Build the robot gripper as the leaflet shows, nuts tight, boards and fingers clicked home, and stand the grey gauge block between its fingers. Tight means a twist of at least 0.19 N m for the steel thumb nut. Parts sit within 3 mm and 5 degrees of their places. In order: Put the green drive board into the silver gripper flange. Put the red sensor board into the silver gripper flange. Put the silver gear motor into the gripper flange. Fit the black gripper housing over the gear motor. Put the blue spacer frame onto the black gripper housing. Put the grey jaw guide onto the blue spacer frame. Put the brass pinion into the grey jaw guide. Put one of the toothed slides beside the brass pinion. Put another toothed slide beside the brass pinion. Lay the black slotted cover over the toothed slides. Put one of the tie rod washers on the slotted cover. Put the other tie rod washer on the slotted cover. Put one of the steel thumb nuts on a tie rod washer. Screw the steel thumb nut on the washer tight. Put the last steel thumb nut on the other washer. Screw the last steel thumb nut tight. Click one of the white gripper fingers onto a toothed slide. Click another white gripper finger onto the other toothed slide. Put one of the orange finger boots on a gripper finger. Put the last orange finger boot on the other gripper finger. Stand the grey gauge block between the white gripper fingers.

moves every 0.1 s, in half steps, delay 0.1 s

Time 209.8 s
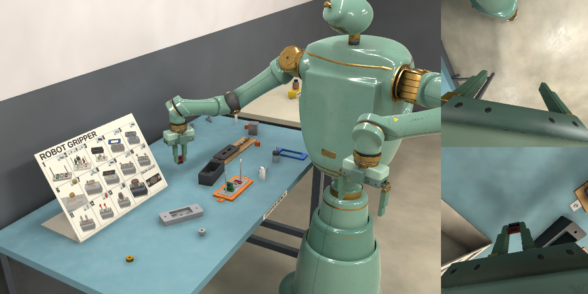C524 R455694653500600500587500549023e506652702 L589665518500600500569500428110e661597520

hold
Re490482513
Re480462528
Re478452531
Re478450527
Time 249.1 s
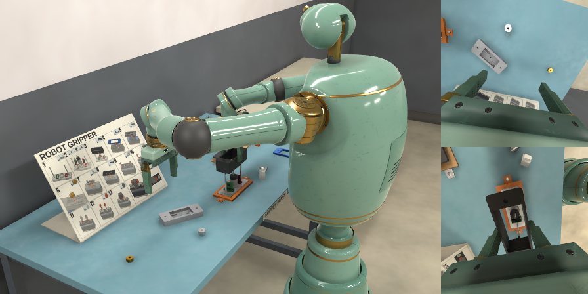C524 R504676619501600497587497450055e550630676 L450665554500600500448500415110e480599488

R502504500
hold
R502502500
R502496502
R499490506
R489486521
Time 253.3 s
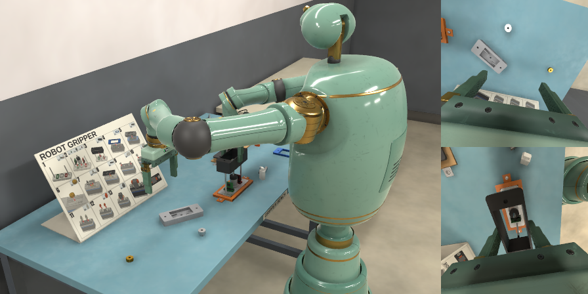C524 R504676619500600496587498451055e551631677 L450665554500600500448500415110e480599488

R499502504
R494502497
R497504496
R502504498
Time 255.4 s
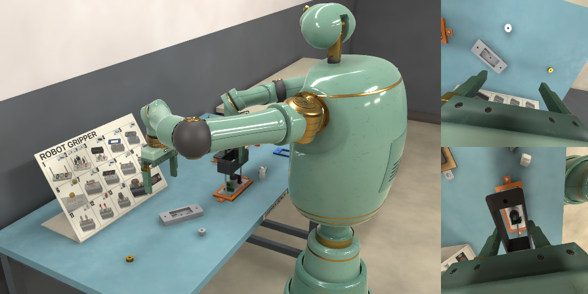C524 R505678620499600497586500449055e552632677 L450665554500600500448500415110e480599488

hold
hold
R500504500
R502508500
R502508500
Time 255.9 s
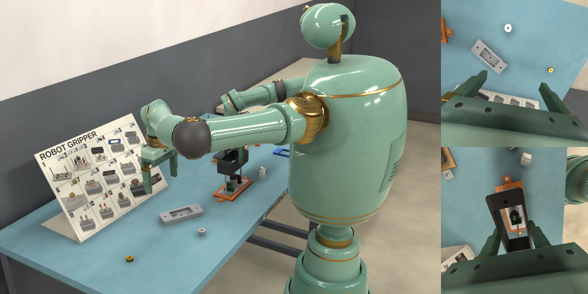C524 R505679620499600497586500449055e552632677 L450665554500600500448500415110e480599488

R500506500
hold
R500504500
hold
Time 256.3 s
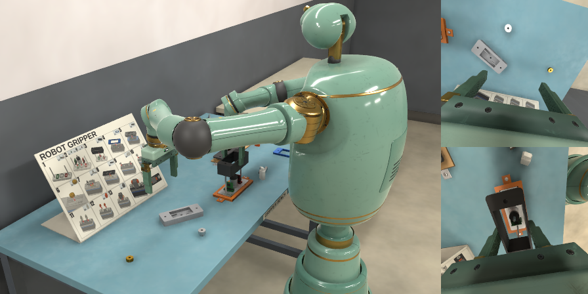C524 R505680620498600496586500449055e552633677 L450665554500600500448500415110e480599488

hold
R502504502
R503502504
R500502502
R494502497
R501498494
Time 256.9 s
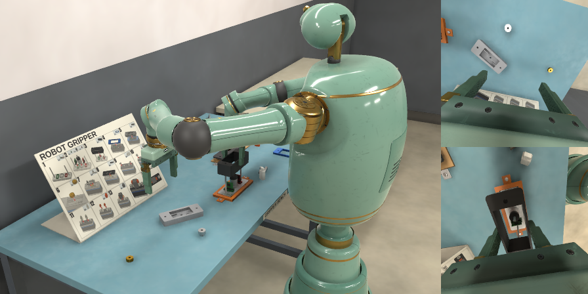C524 R505680620498600496586500449055e553634677 L450665554500600500448500415110e480599488

R508496497
R504498502
R497498506
R498500504
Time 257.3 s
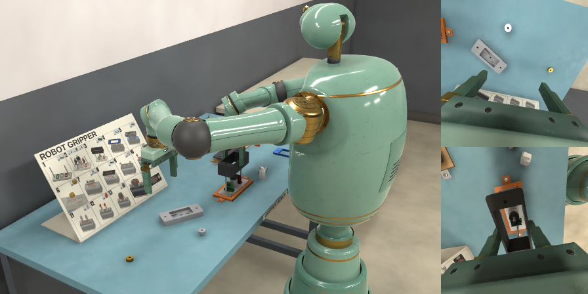C524 R505680620498600497586500449055e552633677 L450665554500600500448500415110e480599488

R500500498
hold
hold
hold
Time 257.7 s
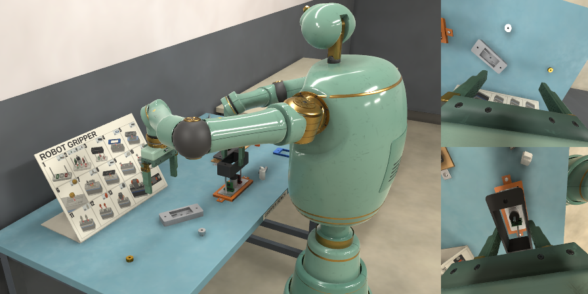C524 R505680620499600497586500449055e552633677 L450665554500600500448500415110e480599488

R502508498e503514494
R502518498
R500526498
R500532500
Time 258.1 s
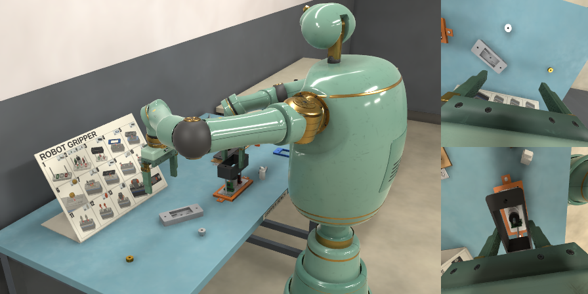C524 R505683620499600497586500449055e553636676 L450665554500600500448500415110e480599488

R502536498
R502536498
R502536500
R502536500
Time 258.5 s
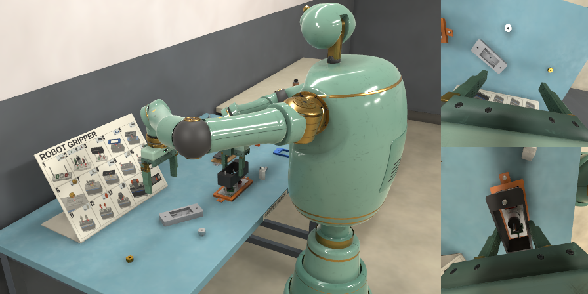C524 R505691620499600497586500449055e555641675 L450665554500600500448500415110e480599488

R502532500
R500526498
R500516498
R502510498
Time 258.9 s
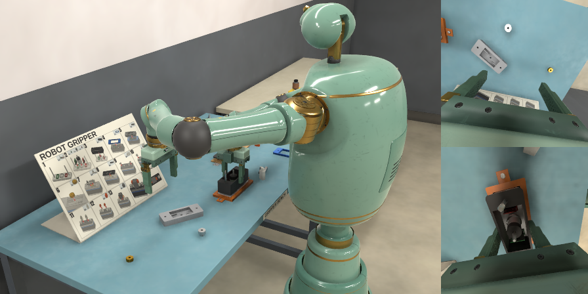C524 R505698620499600497586499449055e557645673 L450665554500600500448500415110e480599488

hold
hold
R500500500502500500500
R500498500500500500500
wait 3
R500500500500500500511
hold
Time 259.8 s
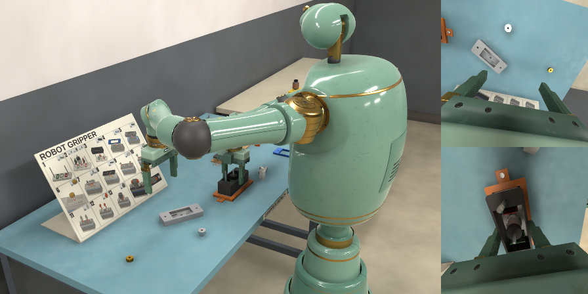C524 R505699620499600496586499449055e557646673 L450665554500600500448500415110e480599488

hold
hold
R502498500
hold
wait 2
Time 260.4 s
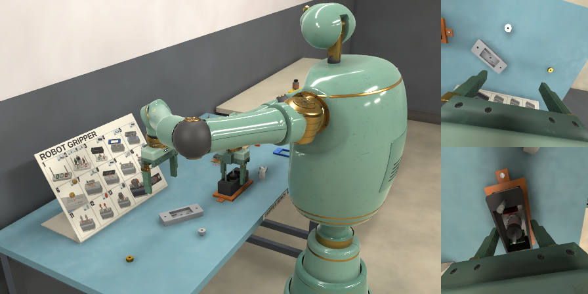C524 R505699620499600496586499449066e557646673 L450665554500600500448500415110e480599488

R500490500
R502480500502500500500
R506464503502504500500
R511452511500508500500
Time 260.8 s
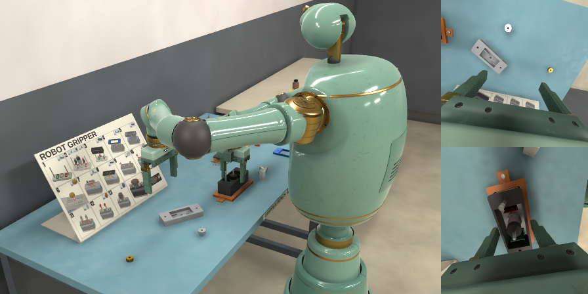C524 R505696620499600497586500449066e557645673 L450665554500600500448500415110e480599488

R525458527500518500500
R541474545500528498500
R549486555500534498500
R553492557500536498503
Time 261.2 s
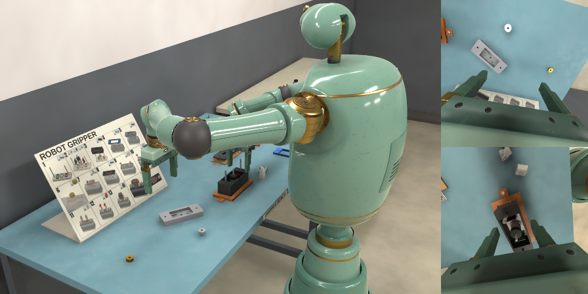C524 R511688627498600498576500435066e559639681 L450665554500600500448500415110e480599488

R553498557500536498500e558494550
R553500557500538498500e563496546
R553502559500538498500
R553502559498538498503
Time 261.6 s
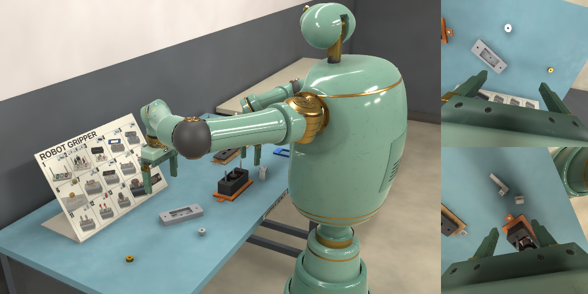C524 R523688640498600498556500417069e572636693 L450665554500600500448500415110e480599488

R553504559500538498500
R553504557500536498500
R553506557500536498500
R551506557500538498503
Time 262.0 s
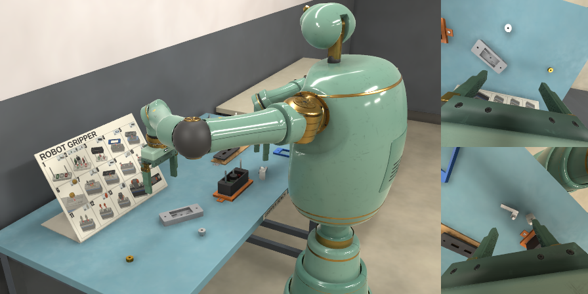C524 R534688652498600498530499405072e587633701 L450665554500600500448500415110e480599488

R553508559500538498500
R551508559500536498500
R553508557500536498500
R551510557502536500500
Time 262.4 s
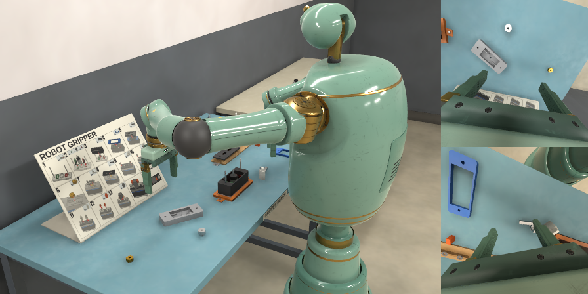C524 R545690666499600499502499400075e604630706 L450665554500600500448500415110e480599488

R551512557502536500500
R551512557500536498500
R551512555500536498500
R548514554502534500500
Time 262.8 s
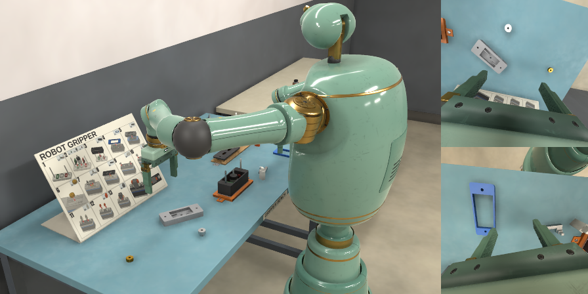C524 R556693678500600499474499403075e620625707 L450665554500600500448500415110e480599488

R542514548502530500500
R537514541500526500500
R528514530500520500500
R521514523500514500500
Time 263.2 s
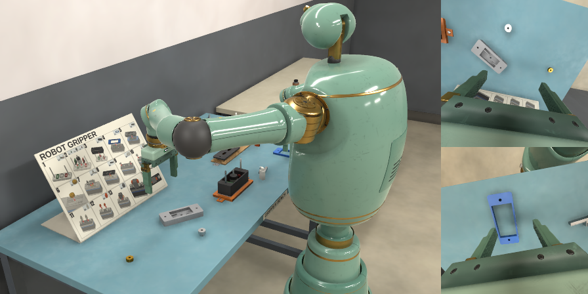C524 R565696688500600500454500411075e631620706 L450665554500600500448500415110e480599488

R514512516500510500500
R509508509
R506504503
hold
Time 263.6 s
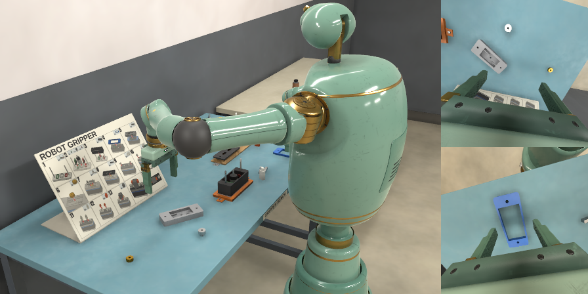C524 R567699691500600500448500414075e634618705 L450665554500600500448500415110e480599488

hold
hold
R498500500
R498500500500502500500
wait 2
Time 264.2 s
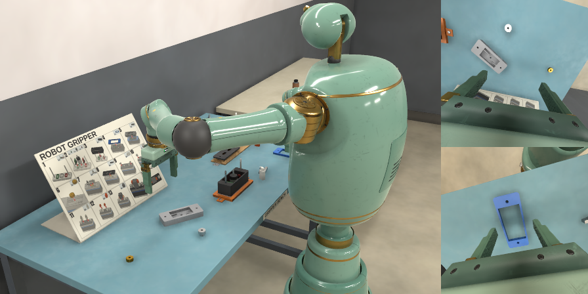C524 R567699691500600500448500414075e634618705 L450665554500600500448500415110e480599488

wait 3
R500506502
R499516506
R499528508
R497534508
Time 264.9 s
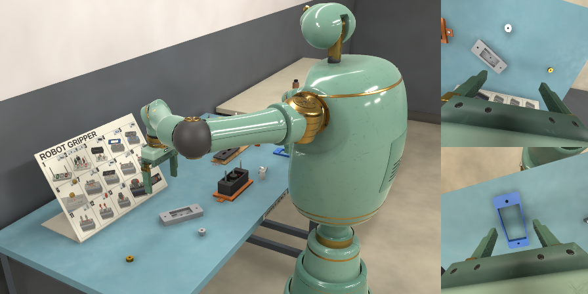C524 R567701692500600500448500415075e634619705 L450665554500600500448500415110e480599488

R498528504502498500500
R500516502
R502506500500500500500
hold
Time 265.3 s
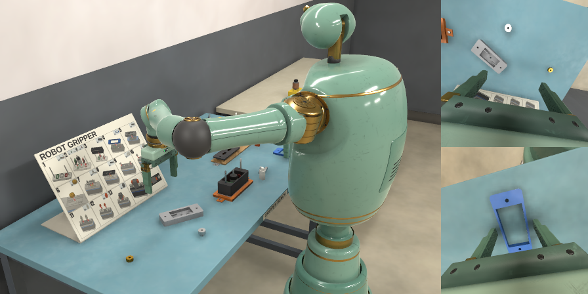C524 R566707693500600501448500414075e632622705 L450665554500600500448500415110e480599488

R500500500
R500500500500500500469
hold
hold
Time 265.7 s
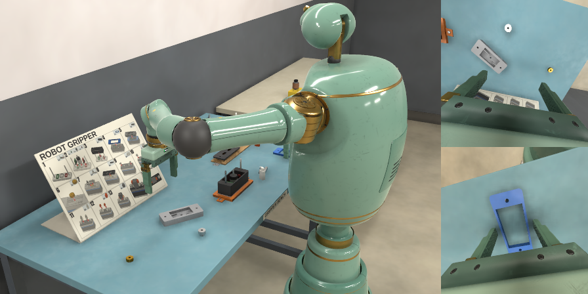C524 R567707693500600500448500414063e632622705 L450665554500600500448500415110e480599488

hold
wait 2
R500490500
R498478498
R493464493500494500500
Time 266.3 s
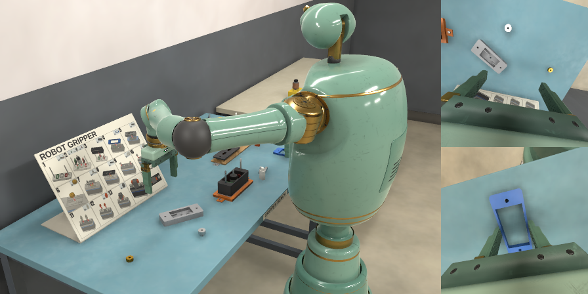C524 R567706693500600500448500414055e632622705 L450665554500600500448500415110e480599488

R484454486500488500500
R469452472500480500500
R459456460500472500500
R451460455500468498500
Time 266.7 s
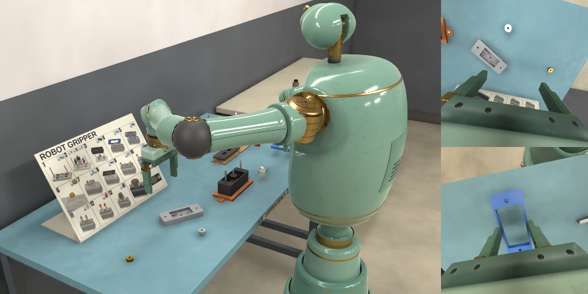C524 R563697689500600500456500410055e631621706 L450665554500600500448500415110e480599488

R446464453500466498500
R444470451500464500500
R446472449500464500500
R446474449500464500500
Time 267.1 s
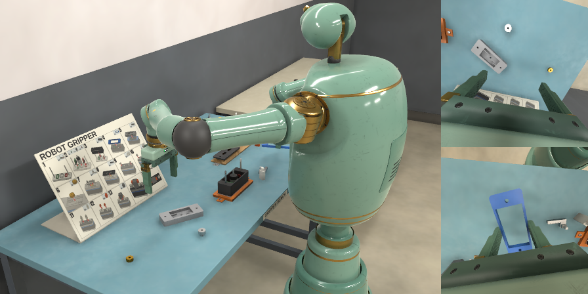C524 R552689679500600500481501402055e618625707 L450665554500600500448500415110e480599488

R446476451500464500500
R446478451500462500500
R446480451500464500500
R446482451498464500500
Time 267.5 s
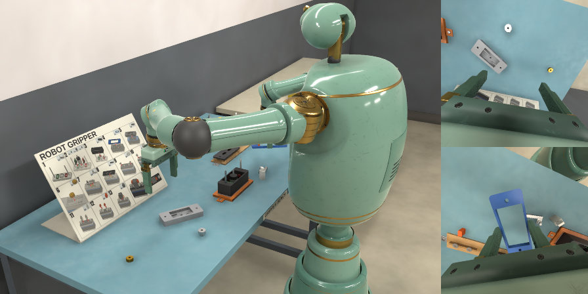C524 R540684668500600501509501400055e601627706 L450665554500600500448500415110e480599488

R446482451498464500500
R446482451500464502500
R446484451500464502500
R446484449500464500500
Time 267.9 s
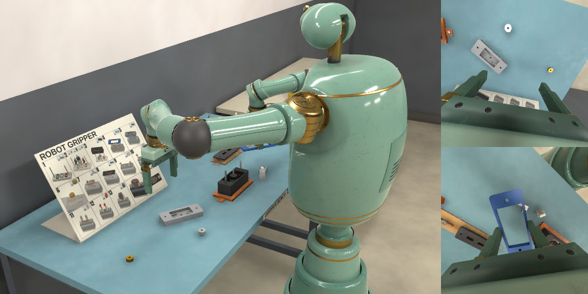C524 R528680657500600500536500407055e585628702 L450665554500600500448500415110e480599488

R446486449500464500500
R446486451500464502500e436508462
R448488451500464502500e441508458
R450490453500466500500e443504456
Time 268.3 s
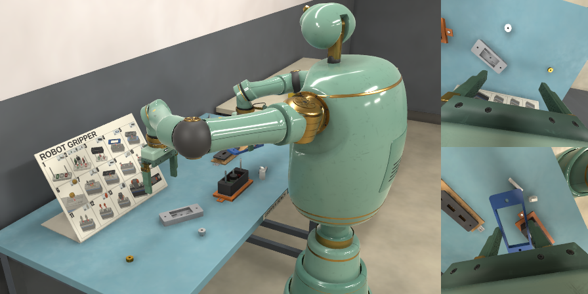C524 R516677646500600500560500420055e570629695 L450665554500600500448500415110e480599488

R451490455500466500500e447504455
R457494460500470502500
R462498465500476502500
R469500472500480502500
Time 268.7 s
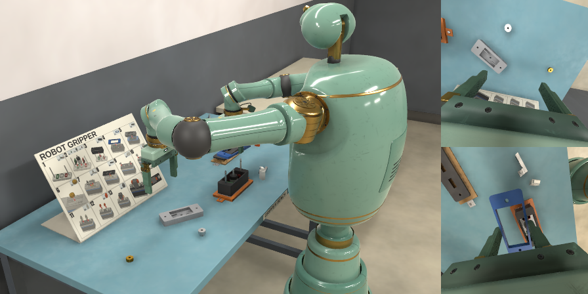C524 R505676636501600500578500438055e558630685 L450665554500600500448500415110e480599488

R478500479500484502500
R486504486500490500500
R493506493500494500500
R498504498
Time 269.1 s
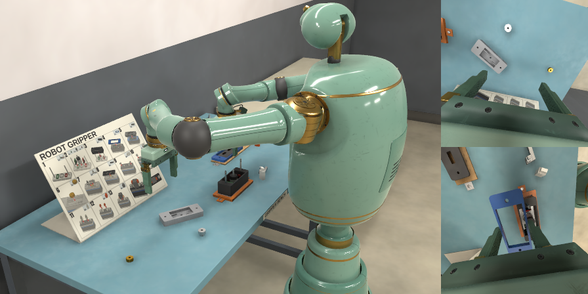C524 R500676631500600500585500448055e553630680 L450665554500600500448500415110e480599488

hold
hold
hold
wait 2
R505500493
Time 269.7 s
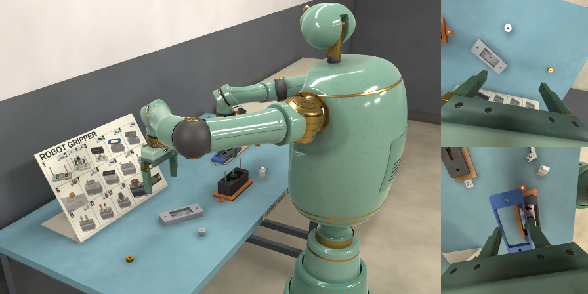C524 R499677631500600500586500449055e553631679 L450665554500600500448500415110e480599488

R510502481
R516504468
R519504458
R521508458
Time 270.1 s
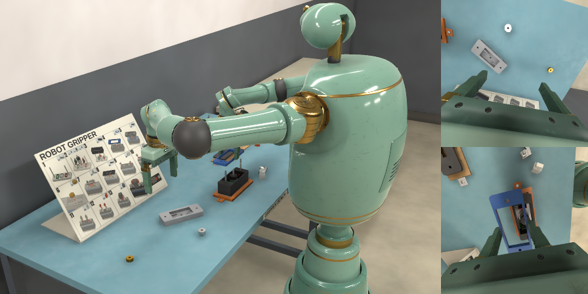C524 R502678626500600500586500449055e553631678 L450665554500600500448500415110e480599488

R518510466500498500500
R511510479
R505512493
R502510500
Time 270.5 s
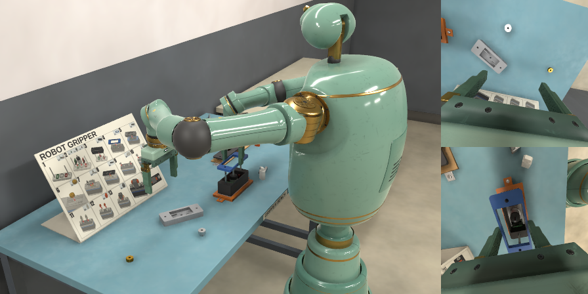C524 R505680620500600500586500450055e551632676 L450665554500600500448500415110e480599488

R500506502
R500506500e502512496
R500506500
R500508500
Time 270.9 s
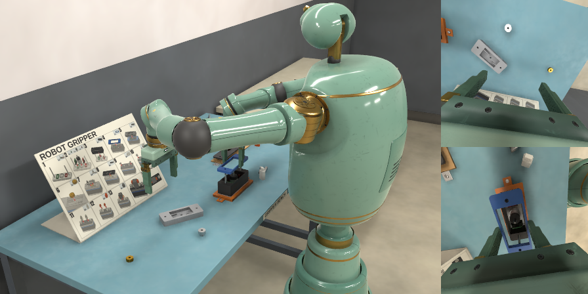C524 R505682620500600500586500449055e552634675 L450665554500600500448500415110e480599488

R500508500
hold
hold
hold
R502504500
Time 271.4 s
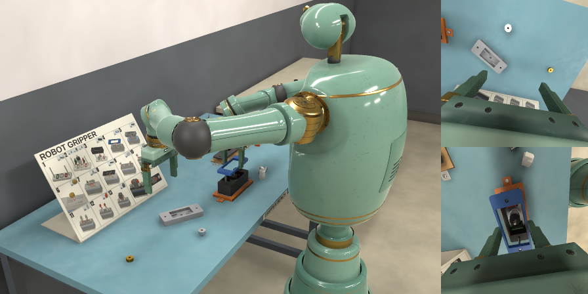C524 R505683620500600500586500449055e552636675 L450665554500600500448500415110e480599488

R502508500
R500510498
R500508498
hold
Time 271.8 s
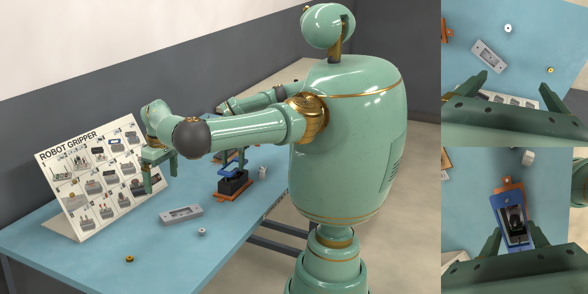C524 R505685620500600500586500449055e552637675 L450665554500600500448500415110e480599488

hold
R504502502
R503502504
R498502500
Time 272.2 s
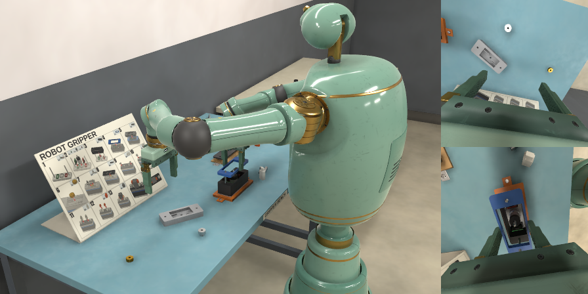C524 R505685620500600500586500449055e552637675 L450665554500600500448500415110e480599488

R495500495
R501498496
R506498497500500502500
R504498501
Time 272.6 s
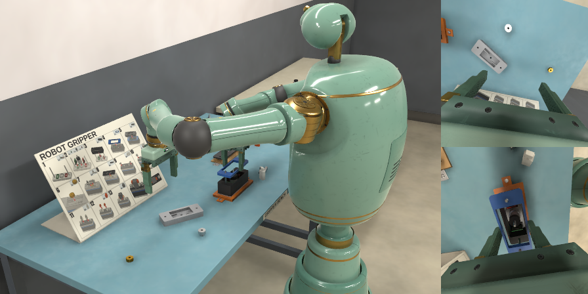C524 R505685620500600500586500449055e552637675 L450665554500600500448500415110e480599488

R497500506
R498500504
R500502498
hold
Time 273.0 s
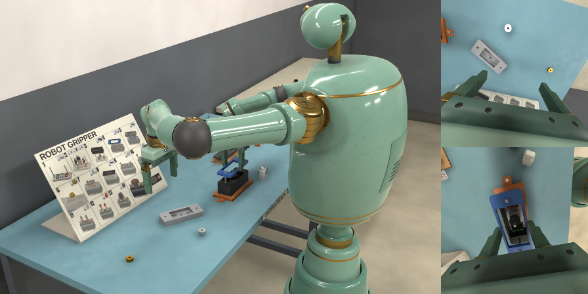C524 R505685620500600500586500449055e553637675 L450665554500600500448500415110e480599488

R500500498
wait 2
R502506498
R502512500
R500518500
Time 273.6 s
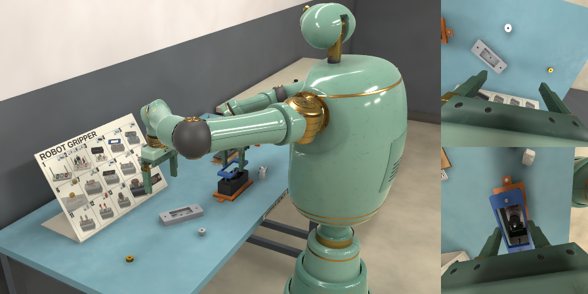C524 R505686620500600500586500449055e553638675 L450665554500600500448500415110e480599488

R500522500
R502522498
R502520498
R500516500
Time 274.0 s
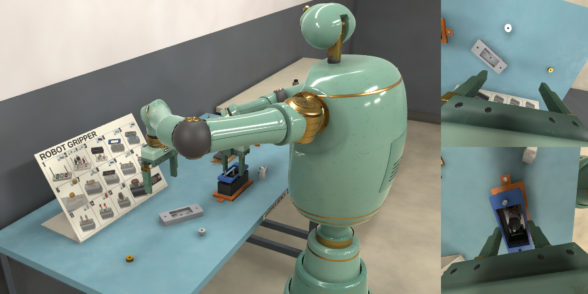C524 R505691620500600500586500449055e554641674 L450665554500600500448500415110e480599488

R500510500e505514495
R500504500
hold
hold
